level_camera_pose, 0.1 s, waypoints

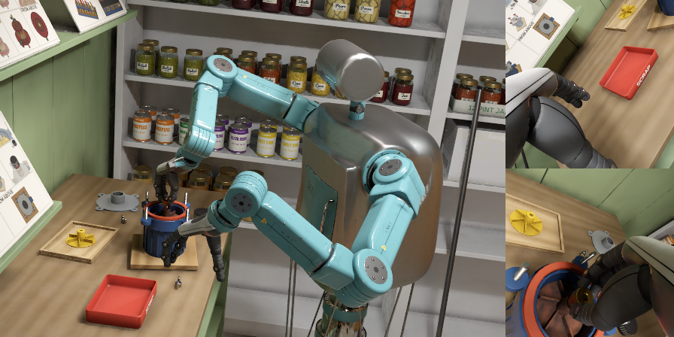R -163 731 1682, 0 100 0, -65 0 76, 17, tips 16 31 124, 23 63 125, 5 62 125. L -53 670 1213, 0 100 0, 89 0 -45, 96, tips 15 12 123, 21 -106 124, 4 -106 125. Base. Camera 1760, 3 35 94, 100 -9 0
R459683671500600500435500576017t500500500i500500500m500500500 L487668553500600500589500455096t500500500i500500500m500500500 B500500500

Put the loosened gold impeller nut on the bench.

R459683671500600500416500555003t501523492i499491497m500488495 L487667553500600500589500455096 B500501500
